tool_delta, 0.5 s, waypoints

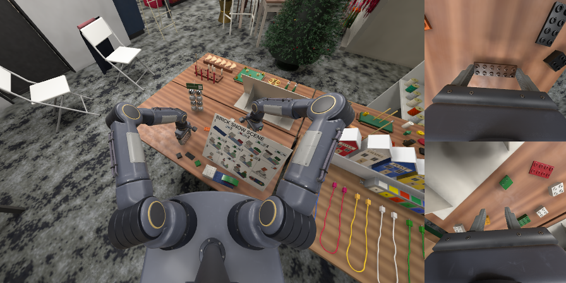R 238 722 518, 0 100 0, -38 0 93, 42. L -183 812 532, 0 100 0, -47 0 -88, 95. Base. Head 0 58. Camera 835, 0 85 53, 100 0 0

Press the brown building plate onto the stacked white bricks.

R500500500 L532517450500500466490 E500499
